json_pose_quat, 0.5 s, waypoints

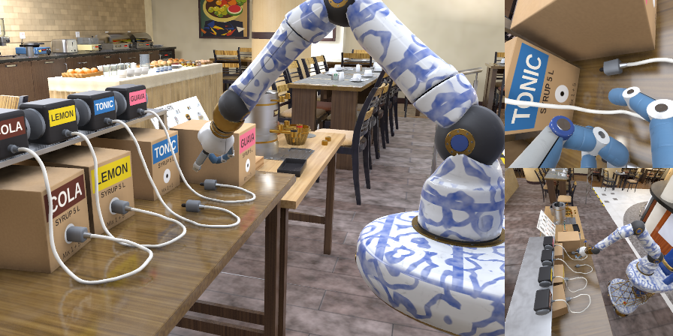R 682 -216 922, 57 -50 -65, -62 27 -74, 48, tips 0 29 102, 29 17 147, -30 17 146. Base. Camera 102 902 1252, 36 -89 -28, -93 -37 0
{"arm": {"position": [0.682, -0.216, 0.922], "rotation": [0.131, -0.457, 0.786, -0.395], "gripper": 0.048, "thumb": [0.000, 0.029, 0.102], "index": [0.029, 0.017, 0.147], "middle": [-0.030, 0.017, 0.146]}, "base": [0.000, 0.000, 0.000]}

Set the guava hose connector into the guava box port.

{"arm": {"position": [0.712, -0.291, 0.886], "rotation": [0.106, -0.418, 0.801, -0.417], "middle": [-0.029, 0.016, 0.147]}}
